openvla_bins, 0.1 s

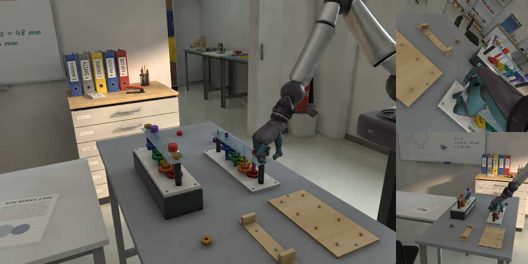R 229 98 1004, 4 94 34, -82 22 -52, 19, tips 18 23 106, 17 71 107, 6 44 74, -10 40 66, -21 39 60. Base. Camera 532, -4 -94 -34

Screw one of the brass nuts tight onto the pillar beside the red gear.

123 125 136 128 128 128 48 127 127 128 128 128 128 128 128 128 128 128 128 128 128 128 128 128 128
